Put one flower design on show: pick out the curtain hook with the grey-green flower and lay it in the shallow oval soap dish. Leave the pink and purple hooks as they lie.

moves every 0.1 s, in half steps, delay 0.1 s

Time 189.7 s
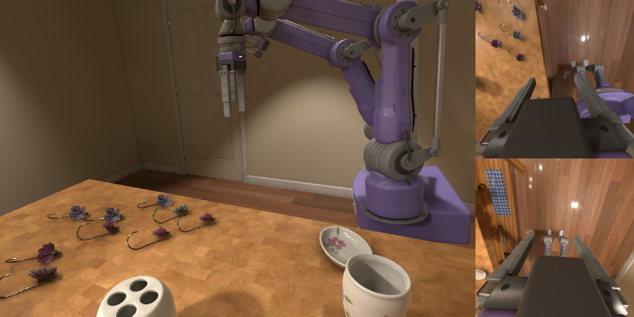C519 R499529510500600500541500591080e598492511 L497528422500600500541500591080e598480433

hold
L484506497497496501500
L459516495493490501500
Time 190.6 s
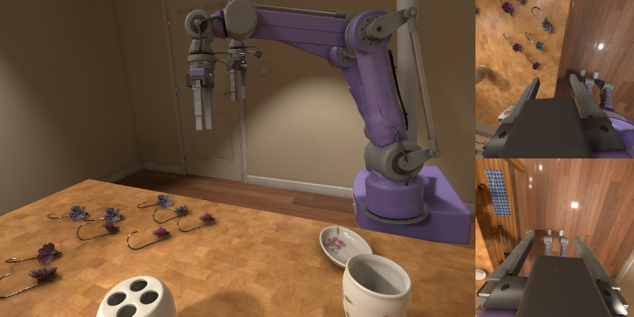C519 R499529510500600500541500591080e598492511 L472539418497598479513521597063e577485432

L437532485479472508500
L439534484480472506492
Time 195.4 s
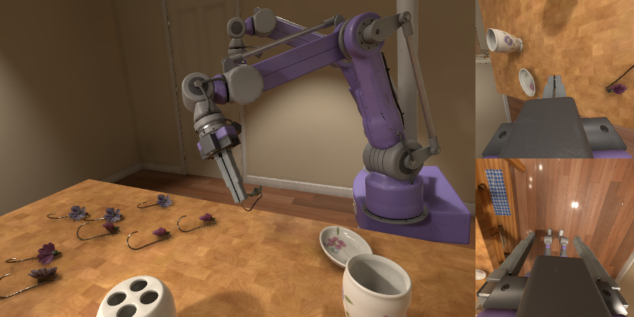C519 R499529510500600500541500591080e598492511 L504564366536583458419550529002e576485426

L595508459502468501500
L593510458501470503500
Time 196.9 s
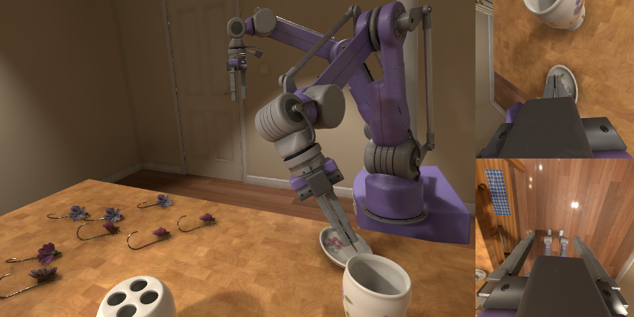C519 R499529510500600500541500591080e598492511 L546575347546585475412547499002e587482425

L497528501
L499522502
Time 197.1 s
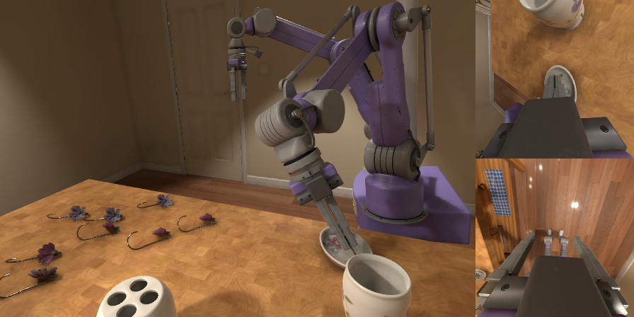C519 R499529510500600500541500591080e598492511 L546579347546585475412547499002e585482424

L500512500
hold
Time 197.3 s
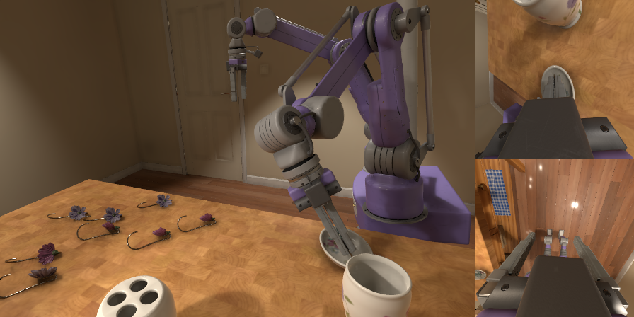C519 R499529510500600500541500591080e598492511 L546581347546585475412547499002e585482424

hold
hold
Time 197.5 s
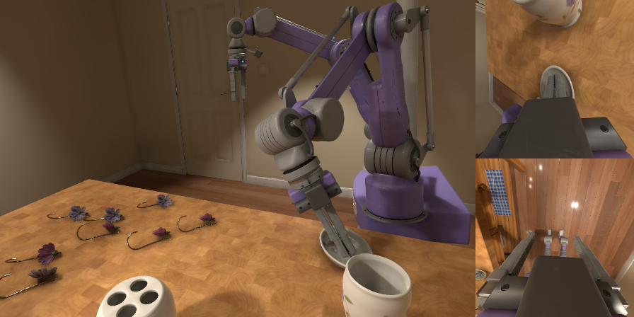C519 R499529510500600500541500591080e598492511 L546581347546585475412547499002e585482424

L500500500500500500516
hold
hold
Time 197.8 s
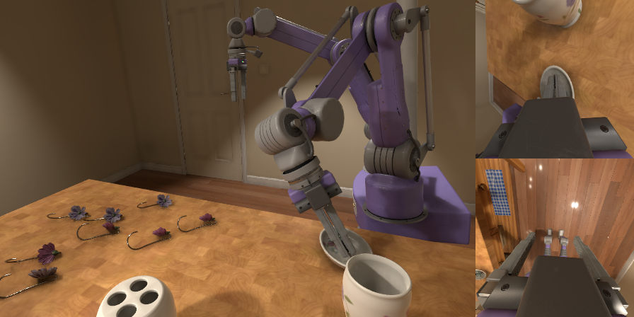C519 R499529510500600500541500591080e598492511 L546581347546585475412547499013e585482424

hold
L497490503
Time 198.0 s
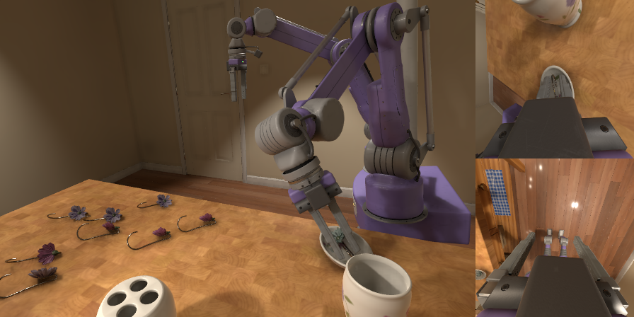C519 R499529510500600500541500591080e598492511 L546581347546585475412547499018e585482424

L489474506
L478456510500500500515
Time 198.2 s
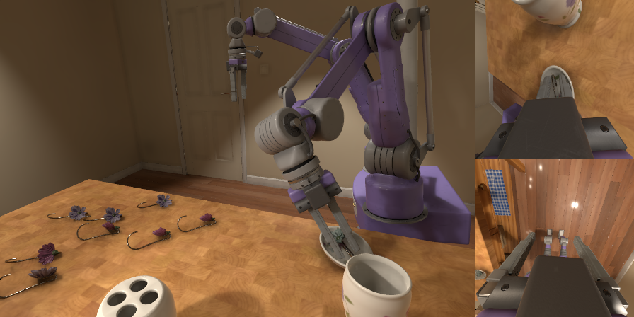C519 R499529510500600500541500591080e598492511 L545579348546585475412547499018e586482424

L467440514
L463430514500500500540
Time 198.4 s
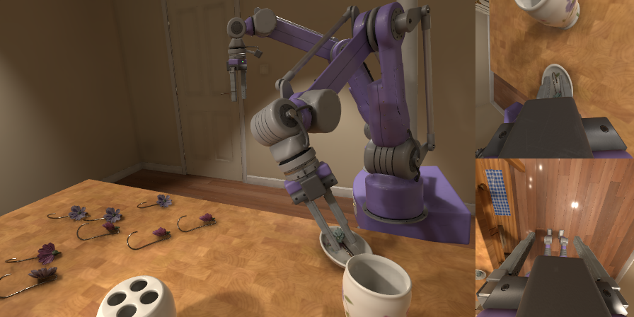C519 R499529510500600500541500591080e598492511 L542574349546585475412547499024e587482426

L462428511500500500539
L465434510500500500535
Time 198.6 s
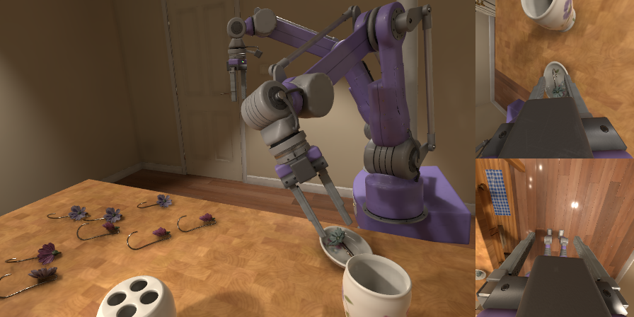C519 R499529510500600500541500591080e598492511 L538566350546585475412547499053e587481426

L468448508
L479466504
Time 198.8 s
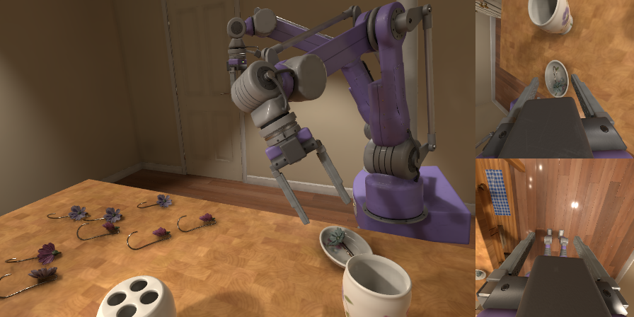C519 R499529510500600500541500591080e598492511 L534559352546585475412547499080e587482426

hold
L500498500
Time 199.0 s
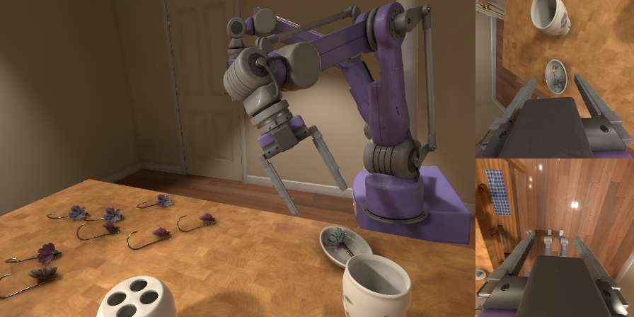C519 R499529510500600500541500591080e598492511 L532556352546585475412547499080e587482426

hold
hold
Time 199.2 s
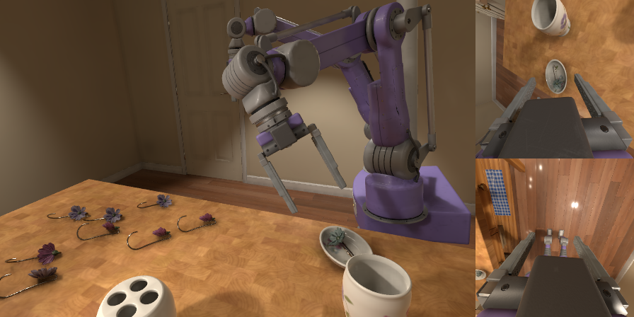C519 R499529510500600500541500591080e598492511 L532556352546585475412547499080e587482426

L500500500
hold
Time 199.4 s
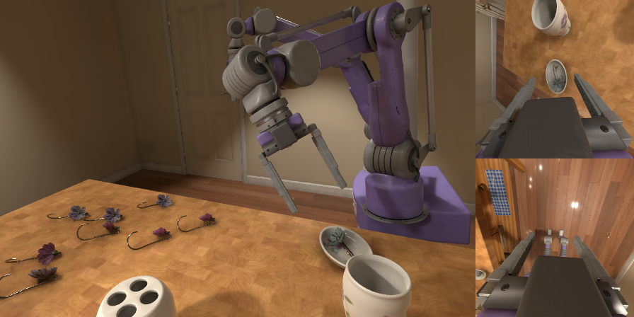C519 R499529510500600500541500591080e598492511 L532556352546585475412547499080e587482426

hold
hold
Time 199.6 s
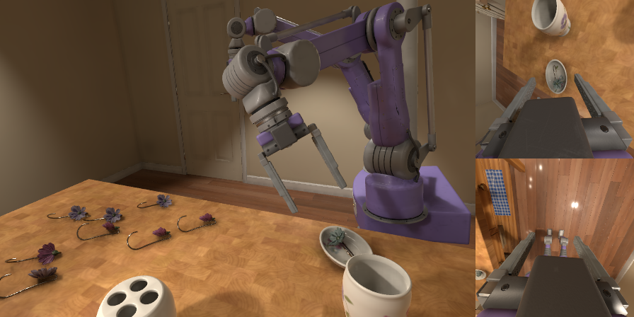C519 R499529510500600500541500591080e598492511 L532556352546585475412547499080e587482426

hold
hold
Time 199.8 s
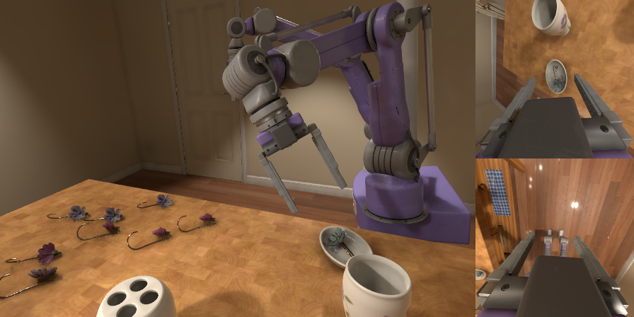C519 R499529510500600500541500591080e598492511 L532556352546585475412547499080e587482426

done
